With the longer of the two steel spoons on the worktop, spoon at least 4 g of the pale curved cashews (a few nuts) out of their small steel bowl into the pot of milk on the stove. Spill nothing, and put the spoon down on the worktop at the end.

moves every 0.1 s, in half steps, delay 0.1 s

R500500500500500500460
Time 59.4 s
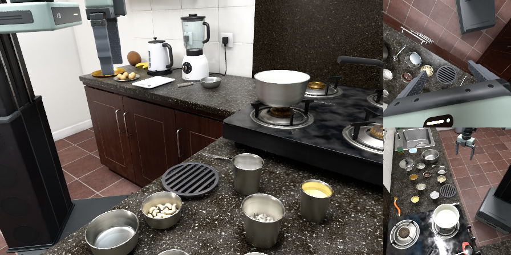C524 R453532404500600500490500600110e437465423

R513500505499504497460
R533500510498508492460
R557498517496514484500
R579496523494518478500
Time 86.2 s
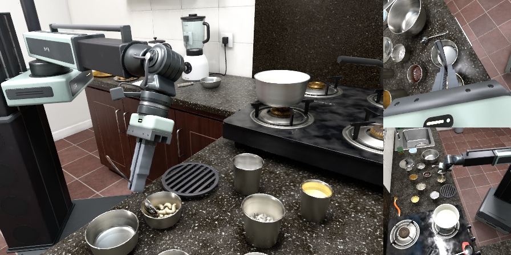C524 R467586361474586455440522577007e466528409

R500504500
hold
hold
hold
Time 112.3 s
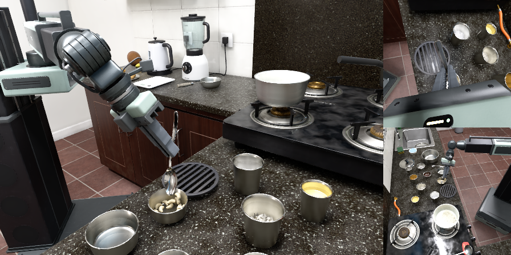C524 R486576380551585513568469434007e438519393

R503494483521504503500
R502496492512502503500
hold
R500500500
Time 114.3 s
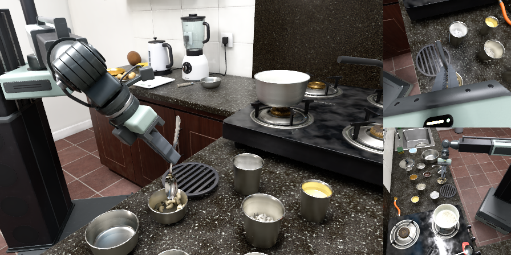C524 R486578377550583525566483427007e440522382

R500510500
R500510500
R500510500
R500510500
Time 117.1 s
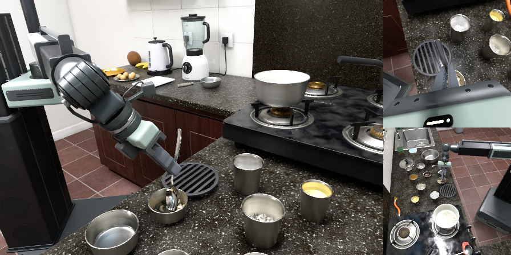C524 R486585377550583525566482427007e440530382

hold
R497500498
R494500494
R491500492
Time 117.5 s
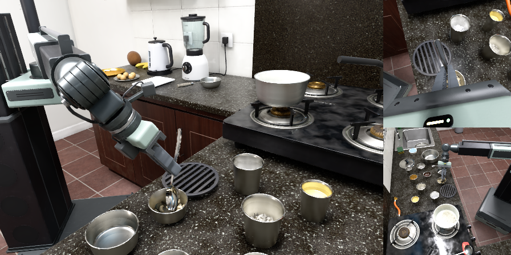C524 R486585377550583525566482427007e440530382

R491500492
R492502493502500501500
R495502493
R493502492
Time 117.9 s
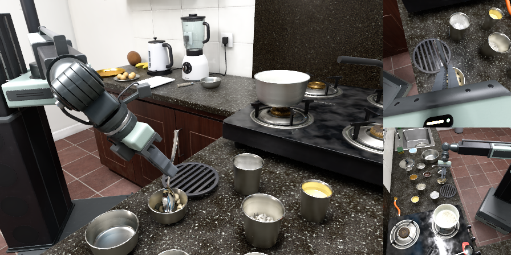C524 R484585375550583525566483427007e439530380

R493502492
R492502493
R494502494
R495502493
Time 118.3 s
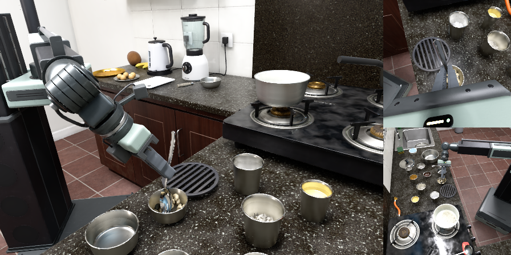C524 R483585374550583525566483427007e437530379

R493502492
R493502492
R494502494
R494502494
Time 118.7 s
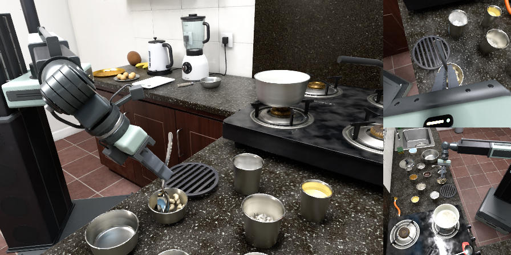C524 R482585373550583525566483427007e436530378

R494502494
R496502495
R496502495
R495504501493498500500
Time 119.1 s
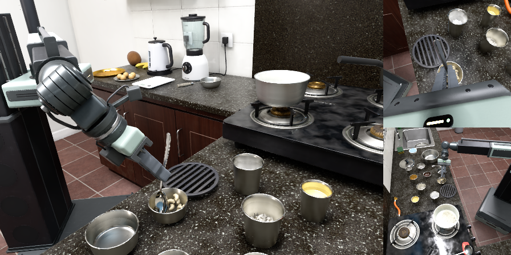C524 R481585372550583526566483427007e435530377

R494506506483496497500
R494504510479496497500
R496504511479494497500
R496506514475492499500
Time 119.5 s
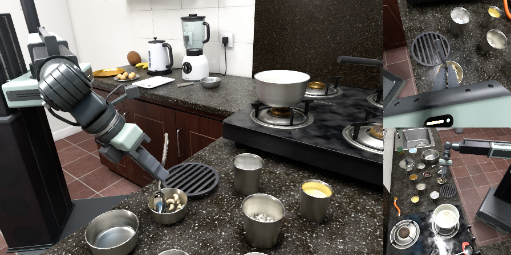C524 R479586373551584518567474430007e433530383

R497510517469492501500
R499512518467490504500
R500512516467490509500
R503514515470492513500
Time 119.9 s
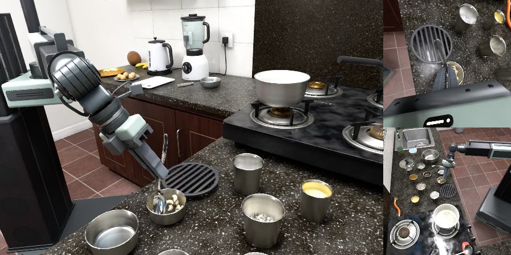C524 R479588376549587503572461442007e433530396

R504512514472494516500
R506512510473496519500
R507512508475500523500
R508510507482504524500
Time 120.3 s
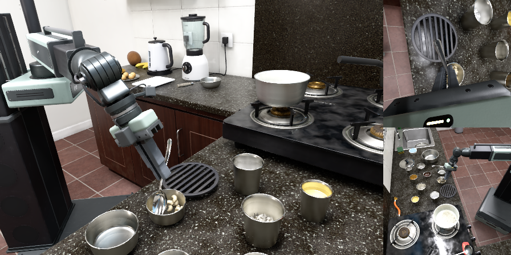C524 R480591379540591486579459455007e438530409

R511508504486506524500
R516510500487510527500
R519508499490516529500
R519504495495522525500
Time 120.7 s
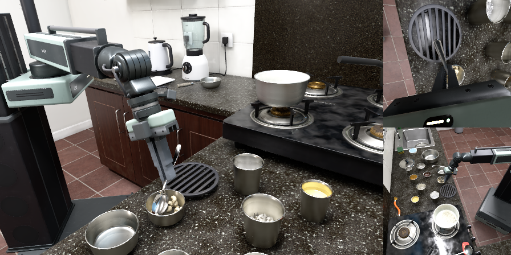C524 R482593380521594473584469456007e452530417

R518502492500524521500
R518502492502524517500
R516500496500520516500
R508492502491508516500
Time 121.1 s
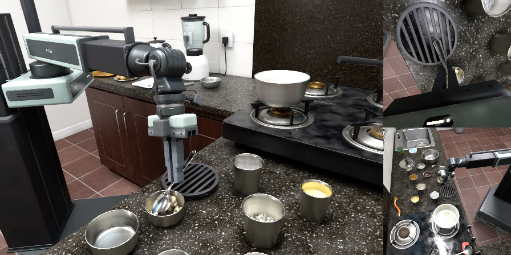C524 R486594379500595470579482442007e468530416

R501484510482494515500
R497476517478482515500
R498474520478478515500
R499476518481480512500
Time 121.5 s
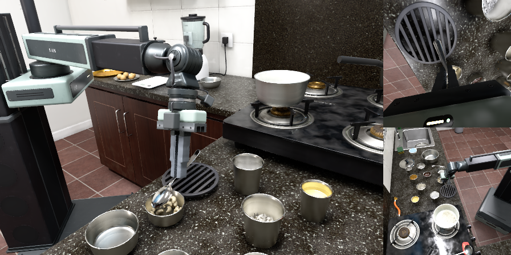C524 R487591380490591459582485445007e475530424

R499480513485484510500
R498484511489486507500
R500484512489486507500
R497480512487482511500
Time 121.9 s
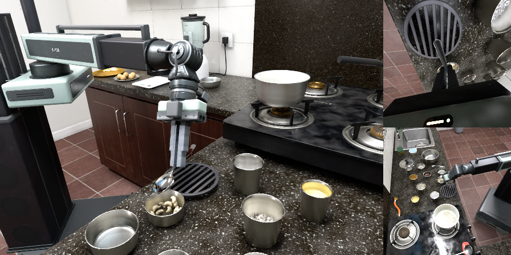C524 R487586384489584447590486459007e474530434

R495476513484478512500
R493476512484478512500
R491480508487480511500
R495490504494488506500
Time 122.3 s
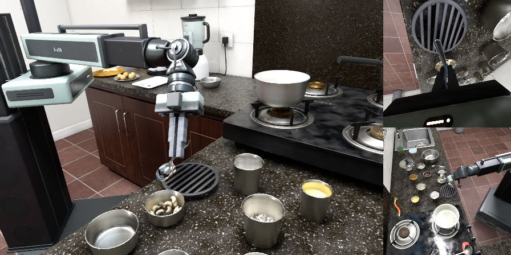C524 R486581386491577437596490474007e471530443

hold
R500500500
R500498500500500500500
R497498501500498500500
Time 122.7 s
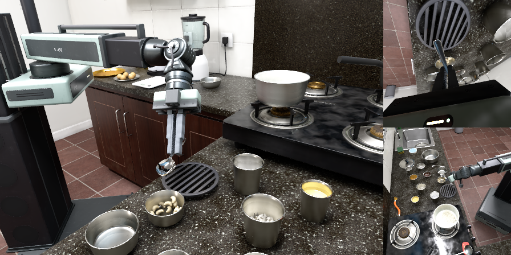C524 R485580387493575434598492480007e470530445

R495498501498492499500
R488498500498484499500
R481496501497474501500
R477496500497466501500
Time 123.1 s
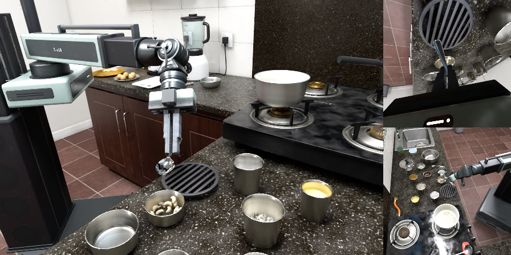C524 R484580387499575434599492489007e465530446

R475496499497464498500
R474494497497464498500
R476496493497464501500
R479496488497464501500
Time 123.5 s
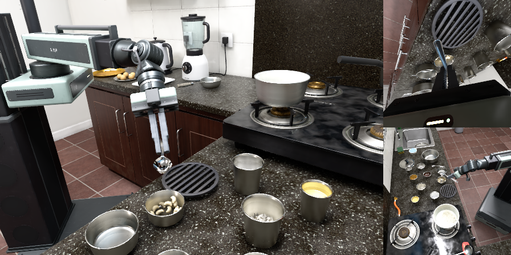C524 R478579387517573434598492516007e449530447

R486496480497464501500
R492496474497464501500
R491496472498462499500
R485496473498462499500
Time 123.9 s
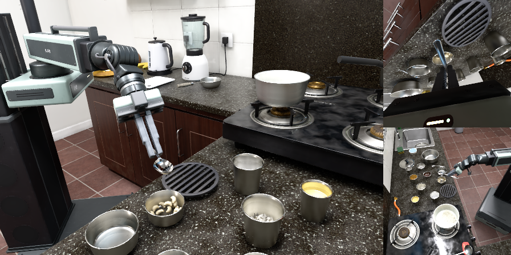C524 R475578382535573440590492543007e436530441

R481498477497464501500
R478498483497464501500
R473500487497464501500
R470500492499462502500
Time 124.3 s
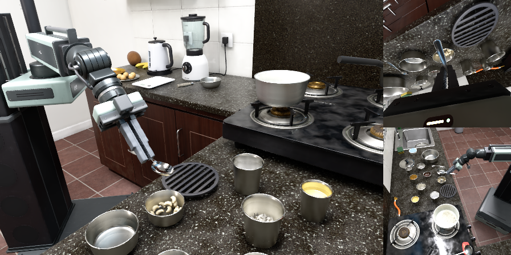C524 R471578377550572452575493566007e424530431

R470500496499462502500
R471500497500464500500
R477500491500462500500
R484500484500462500500
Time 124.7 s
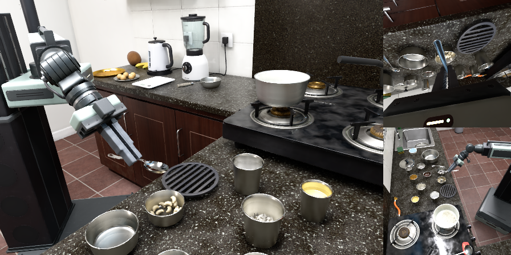C524 R465578376561572467553493584007e413530422

R489502480500462500500
R491500479499464502500
R492500477498464499500
R494500478500464500500
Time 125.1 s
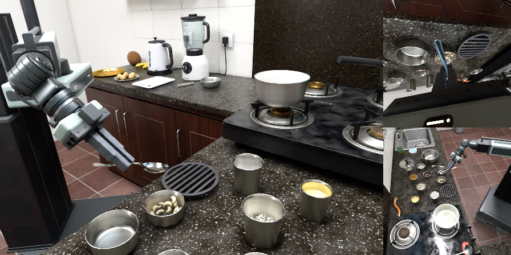C524 R462578372568572486527494596007e407530407

R497500477500464500500
R499500478500464500500
R499500481502470501500
R501500487500480500500
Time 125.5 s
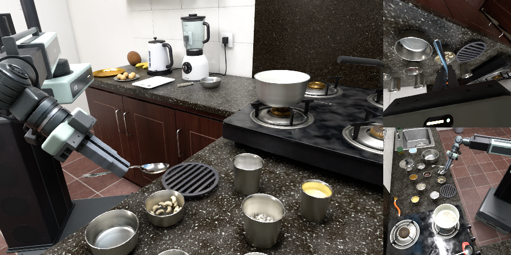C524 R461578367569572505500493600007e406530390

R501498494500490500500
hold
hold
hold
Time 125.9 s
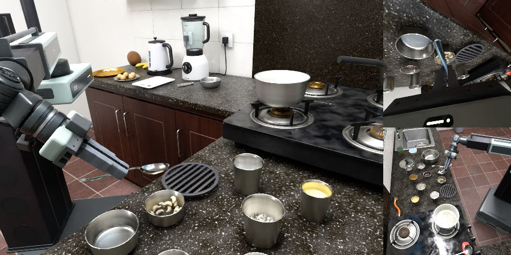C524 R462578366569572510493493600007e407530383

R500494500e500494500
R500482500e500480500
R500466500e500466500
R500458500e500458500
R500460500e500460500
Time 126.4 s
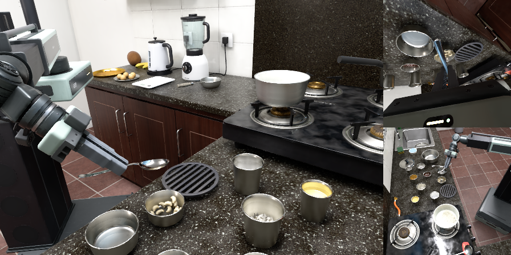C524 R461574366569572510493493600007e407526383

R500470500e500472500
hold
hold
hold
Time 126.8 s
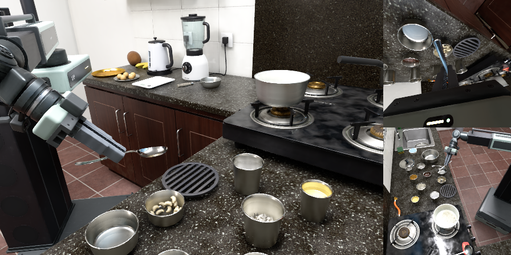C524 R461568366569572510493493600007e407520383

hold
R498508499493498505500
R497518498487498511500
R495526497479496516500
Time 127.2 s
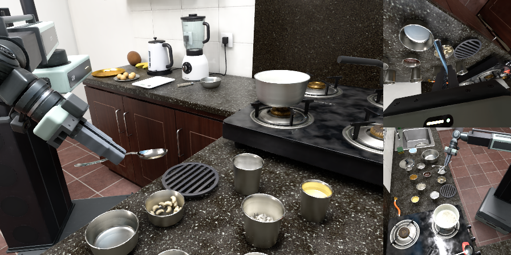C524 R461570366567574508493496600007e407520384

R494532494474494522500
R492532493471494522500
R494528494470494524500
R496524495472494525500
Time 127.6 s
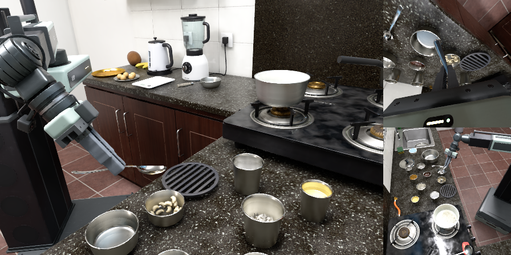C524 R460576364555583495487514598007e412520390

R498520496473492523500
R498514496473492523500
R500510496473492523500
R502506497473492526500
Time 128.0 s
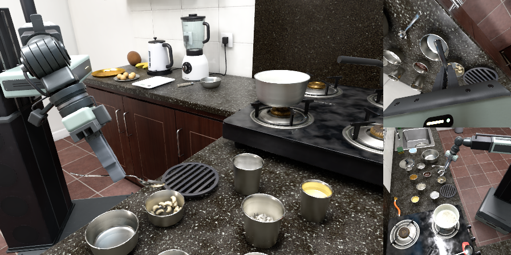C524 R459580363540589479478532592007e420520399

R504502498473492526500
R505498499473490526500
R508496498476490525500
R508494498478490526500
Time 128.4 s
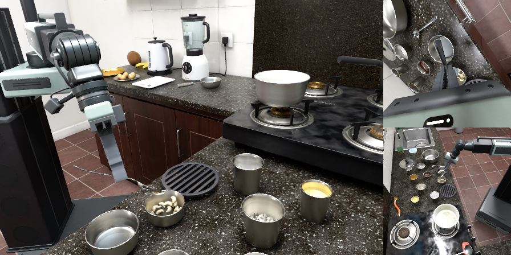C524 R460580363524590463464543583007e429520407

R510492499479490529500
R513492498482488531500
R514492499486488531500
R515492497488488532500
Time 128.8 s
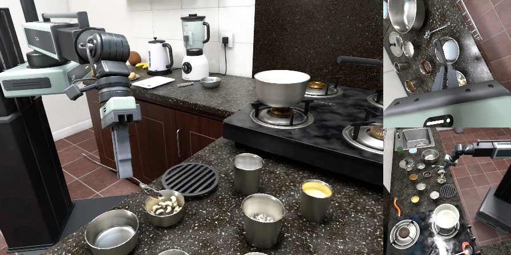C524 R463579362507587452447544572007e440520414

R518490497492490534500
R520490498495490536500
R520488498497490533500
R518490497498492527500
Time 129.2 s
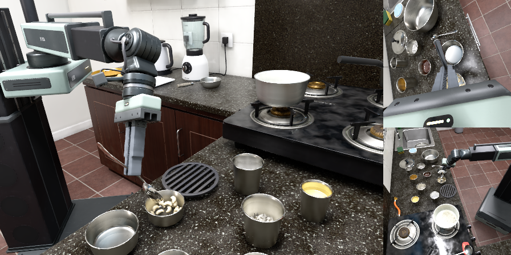C524 R467577362489584447431532565007e455520416

R513492498500494521500
R505496499
R502498501501500503500
R500500500
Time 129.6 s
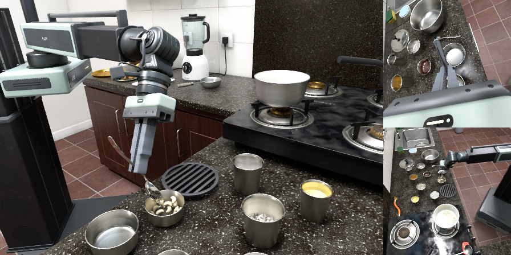C524 R469575361481582446425523562007e464520415

hold
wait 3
R500502500
hold
R500504500
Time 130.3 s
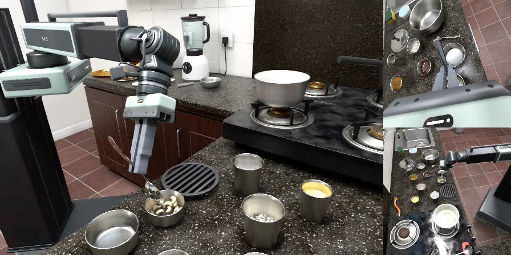C524 R469575361480582446425523563007e464520415

R500504500
R500506500
R500506500
R500508500e500508500
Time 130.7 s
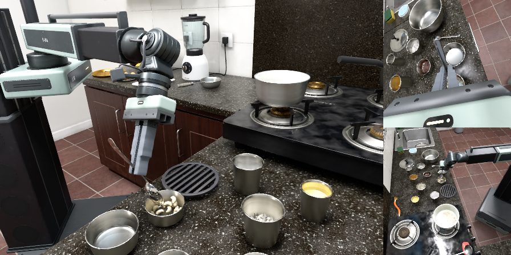C524 R469576361480582446425523563007e464521415

R500508500e500510500
R500508500e500510500
R500508500e500508500
R499508502e500510500
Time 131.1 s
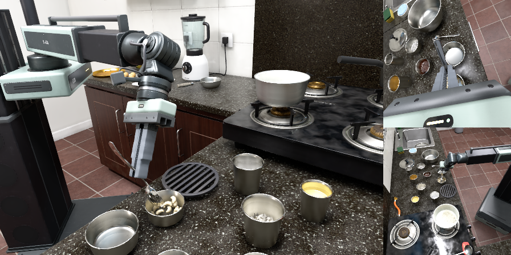C524 R469578361480582446425523563007e464523415

R500510500e500510500
R500510500e502510501
R500510500e500510500
R500510500e500510500
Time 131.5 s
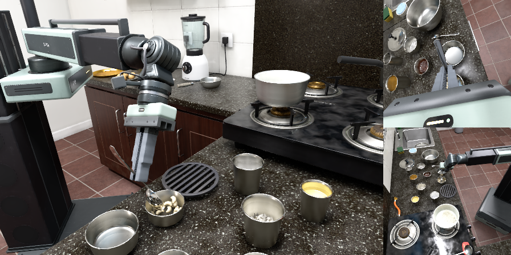C524 R469580361480582446425523563007e464525415

R500510500e500510500
R500510500e500510500
R500510500e500510500
R500510500e502510501
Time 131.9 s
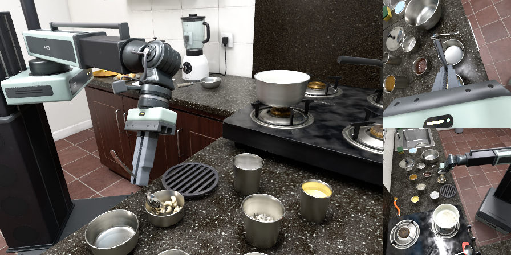C524 R469582361480582446425523563007e464527415

R500510500e502510501
R500508500e500510500
R500508500e500508500
R500508500e500510500
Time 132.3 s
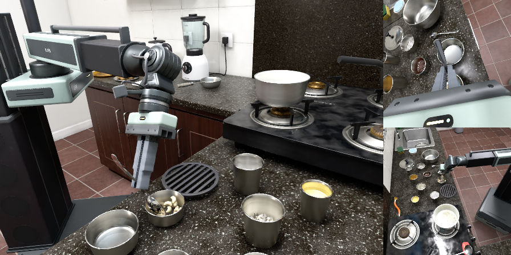C524 R469585361480582446425523563007e464530415

R500508500e500510500
R500508500e500508500
R502498501e500498500
hold
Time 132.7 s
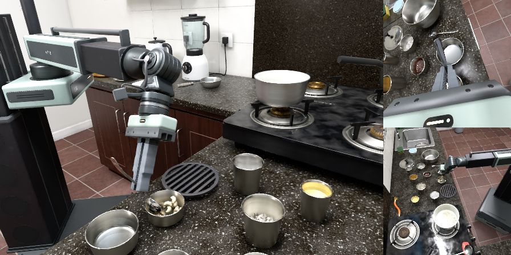C524 R469586361480582446426523563007e464531415

hold
hold
hold
hold
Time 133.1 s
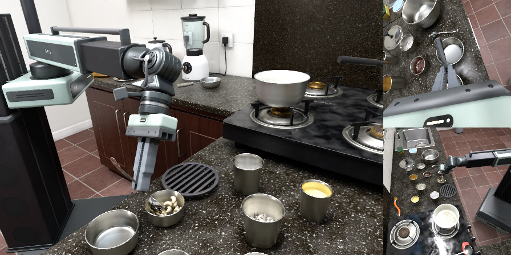C524 R469586361480582446425523563007e464531415

hold
R500502500
hold
R500502500
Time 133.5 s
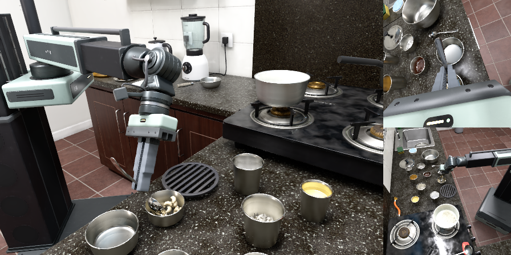C524 R469586361480582446425523563007e464531415

hold
hold
hold
hold
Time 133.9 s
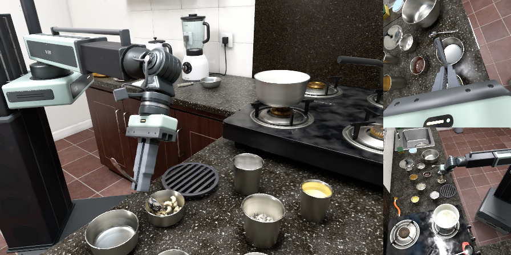C524 R469586361480582446425523563007e464531415

hold
R500504500
hold
R500502500
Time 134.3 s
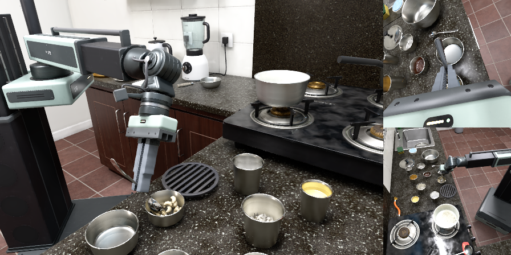C524 R469586361480582446425523563007e464531415

hold
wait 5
R502500504
R505500507500502500500
R507500508
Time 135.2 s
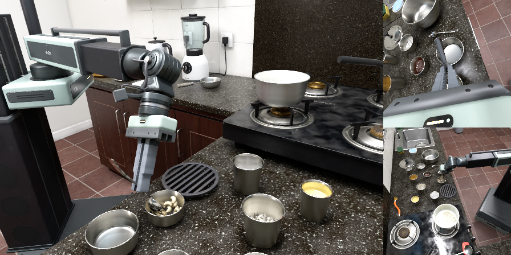C524 R469586361480582446426523563007e464531415

R505500507
R505500507
R504500509
R505500507
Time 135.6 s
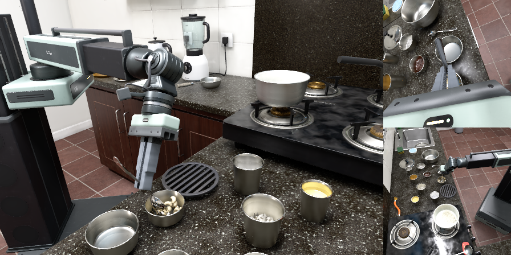C524 R470586363480582446426524563007e465531417

R505500507
R505500507
R505500507
R505500507
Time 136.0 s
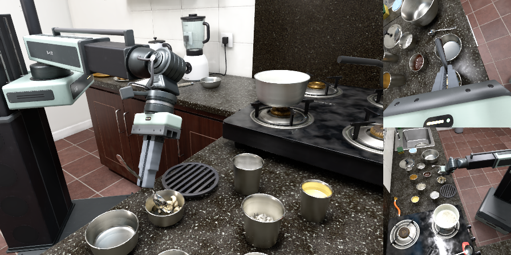C524 R471586365480582446426524563007e466531418

R505500507
R505500507
R505500507
R505500507
